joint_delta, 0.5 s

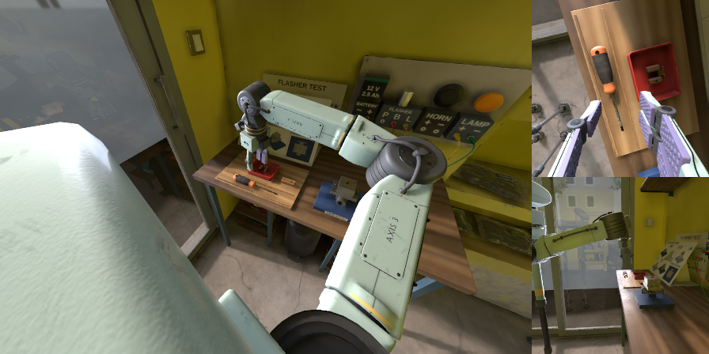R joints -1 105 -82 97 -81 90 9, 563 434 940, 9 14 -99, 99 2 10, 50. Torso joints 621. Base. Camera 216 57 1354, 52 50 -69, 69 -73 0

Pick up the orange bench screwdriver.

R344466446331516552335500 T497 B500500500
